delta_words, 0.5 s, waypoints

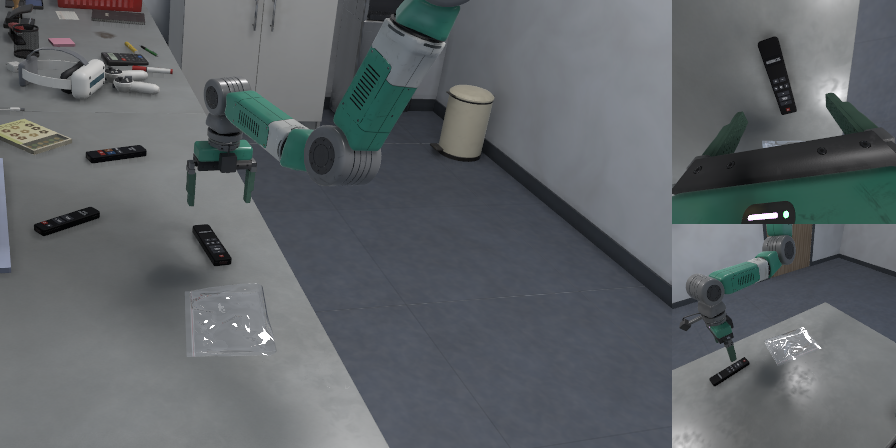R -143 737 1522, 0 100 1, 92 0 40, 110. Base. Camera 1612, 6 45 89, 99 -14 0

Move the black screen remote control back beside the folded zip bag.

R right 57 up 50 near 83 cw 4 B500500500
